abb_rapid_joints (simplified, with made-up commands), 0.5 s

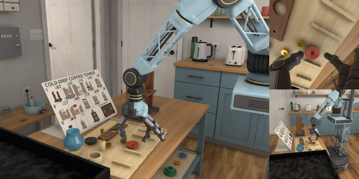R joints -69 51 -40 110 53 39 151, 542 391 855, 0 1 -100, -91 -42 -1, 67, tips 0 -46 176, 30 124 157, 0 44 178, -30 124 157. Torso joints 548. Camera 104 1268 1358, 43 -86 -28, -89 -45 1
MoveAbsJ [-69.4,51.4,-39.9,110.1,53.5,38.9,151.1], v10, fine, tool0;
g_MoveTo 67.1;
Set_thumb [0.0,-46.4,175.8];
Set_index [30.3,124.4,156.8];
Set_middle [0.0,44.0,178.0];
Set_ring [-30.3,124.5,156.7];
Set_torso [548.3];

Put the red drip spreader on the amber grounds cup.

MoveAbsJ [-69.2,51.9,-39.5,109.4,53.7,39.0,151.2], v20, fine, tool0;
g_MoveTo 67.9;
Set_index [30.3,124.3,157.0];
Set_middle [0.0,43.8,178.0];
Set_ring [-30.3,124.3,156.6];
